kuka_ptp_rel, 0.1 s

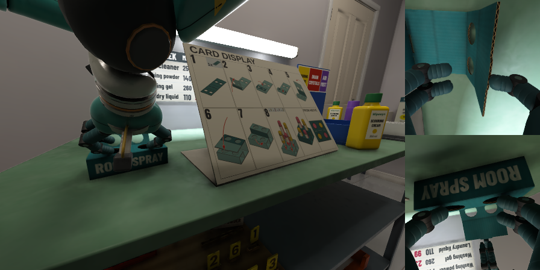R joints 139 14 -104 110 -144 55 -151, 403 252 56, 53 59 -61, -67 73 12, 59, tips 0 -38 136, 12 37 138, -12 38 138. L joints 122 84 -93 74 -69 93 64, 551 421 129, -5 -5 -100, 65 76 -7, 42, tips 0 28 128, 12 -31 131, -12 -31 131. Torso joints 394. Base. Head 17 11. Camera 185 27 135, 94 29 -20, 30 -96 0

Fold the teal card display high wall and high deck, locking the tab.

R: PTP_REL {A1 -0.01, A2 -0.01, A3 -0.01, A4 -0.06, A5 0.02, A6 -0.05, A7 -0.03}
R: GRIP(63.4)
R: SET_index({index_x 0.0, index_y 1.1, index_z -0.1})
L: PTP_REL {A1 -0.60, A2 -1.05, A3 0.02, A4 -3.06, A5 -0.12, A6 0.22, A7 -2.07}
L: GRIP(43.3)
L: SET_thumb({thumb_x 0.0, thumb_y 0.9, thumb_z 1.0})
